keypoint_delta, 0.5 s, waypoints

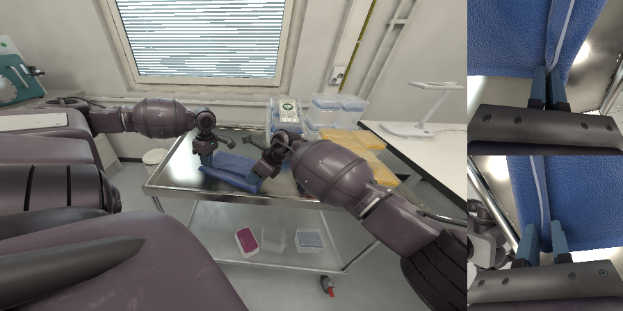R 67 386 390, -47 88 9, 44 14 89, 20. L -107 389 480, -5 99 -13, -44 -13 -89, 5. Camera 1267, 0 60 80, 100 0 0

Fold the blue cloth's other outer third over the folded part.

R506496512493498485508503515 L505496512487495473514504528
